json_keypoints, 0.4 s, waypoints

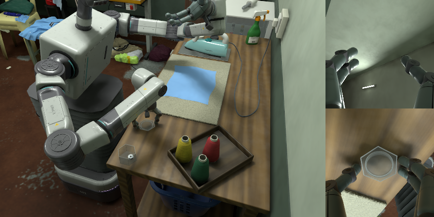R 459 -160 17, -1 0 -100, -87 -50 1, 68, tips 0 -44 146, 12 41 146, -12 42 146. L 582 -114 518, -35 -90 27, 66 -3 75, 79, tips 0 49 145, 12 -48 147, -12 -47 147. Camera 769 -865 800, -23 70 -67, 95 31 0
{"right": {"points": [460.0, -160.2, 137.5, 497.3, -138.2, 17.2, 421.1, -182.3, 17.7], "thumb": [0.0, -43.6, 145.6], "index": [11.5, 41.2, 146.3], "middle": [-11.5, 41.8, 146.4]}, "left": {"points": [624.1, -6.7, 485.4, 614.9, -115.7, 555.4, 549.2, -112.7, 481.3], "thumb": [0.0, 48.7, 145.3], "index": [11.5, -47.7, 146.9], "middle": [-11.5, -47.5, 147.0]}}

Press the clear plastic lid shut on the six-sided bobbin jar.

{"right": {"points": [459.7, -172.6, 181.1, 492.9, -153.0, 61.0, 425.7, -191.9, 61.2], "thumb": [0.0, -37.0, 145.6], "index": [11.5, 34.3, 146.3], "middle": [-11.5, 34.9, 146.4]}, "left": {"points": [623.7, -6.6, 485.9, 614.7, -115.6, 556.1, 548.6, -112.6, 481.5], "thumb": [0.0, 49.0, 145.3], "index": [11.5, -48.8, 146.7], "middle": [-11.5, -47.8, 147.0]}}
